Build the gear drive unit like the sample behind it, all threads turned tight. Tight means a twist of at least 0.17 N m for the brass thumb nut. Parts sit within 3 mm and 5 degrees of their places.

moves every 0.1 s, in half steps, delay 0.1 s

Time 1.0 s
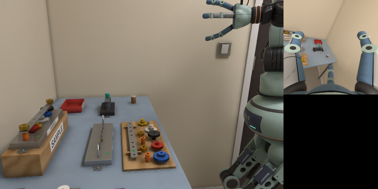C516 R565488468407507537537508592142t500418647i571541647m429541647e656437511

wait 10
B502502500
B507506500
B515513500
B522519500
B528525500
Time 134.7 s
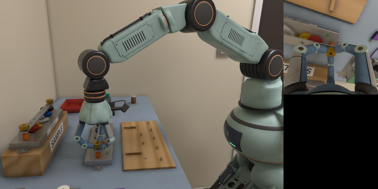C516 R468584391500600499455500411019t500483631i516509632m485508632e541488426

R500500500500616500500
R500500500500614500500
R498500501500614500500
R500500500500618500500i493497495
R500502500499616498500
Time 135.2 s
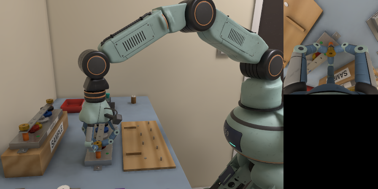C516 R468584391499600500400499498019t500483631i516509632m485508632e541488426

R500502500499618498500
R500500500500616500500
R500500500500618500500
R500500500500618500500
R500500500500616500500
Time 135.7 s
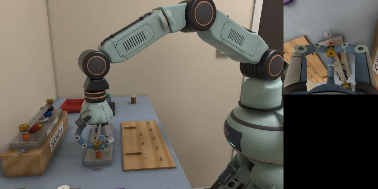C516 R468584391500600500453500588019t500483631i515509632m485508632e541488426

R500500500500616500500
R500500500499616498500
R500500500499618498500
R500500500500616500500
R500500500500608500500
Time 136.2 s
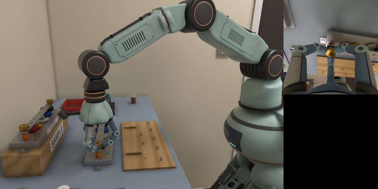C516 R468584391500600499547500588019t500483631i515509632m485508632e541488426

R500500500500568500500
R500500500500526500500
hold
hold
R500500500500486500500t500503498i495498497m505498498
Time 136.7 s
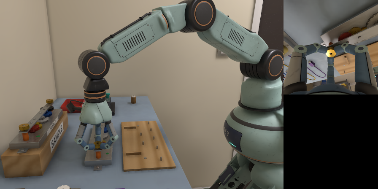C516 R468584391500600499578500562019t500483631i515509632m485508632e541488426

R500500500500468500500t500501499i498499499m502499499
R500500500500434500500t500499500i501500500m499501500
R500500500500400500500t500497500i502501500m498502500
R500500500500386500500
R500500500501384502500
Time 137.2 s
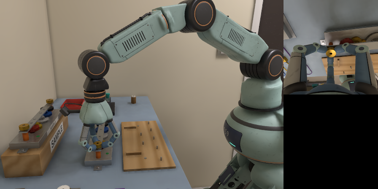C516 R468584391500600500531500595023t500480632i517511632m483509632e541488426

R500500500501384502500
R500500500500384500500m499501500
R500500500500384500500i501500500
R498500501500382500500t500499501
R500500500500382500500i501500501
